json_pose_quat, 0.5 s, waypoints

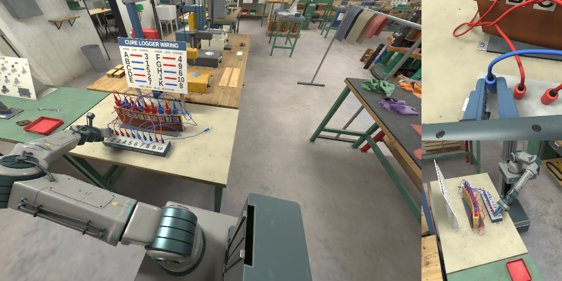R 649 -418 74, 21 -75 -63, -96 -27 -1, 13. Base. Head -77 47. Camera -60 74 680, 15 -66 -73, -97 -22 0
{"arm": {"position": [0.649, -0.418, 0.074], "rotation": [0.257, 0.717, -0.548, 0.346], "gripper": 0.013}, "base": [0.000, 0.000, 0.000], "head": [-1.344, 0.821]}

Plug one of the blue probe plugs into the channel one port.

{"arm": {"position": [0.650, -0.418, 0.057], "rotation": [0.254, 0.718, -0.549, 0.343], "gripper": 0.000}}
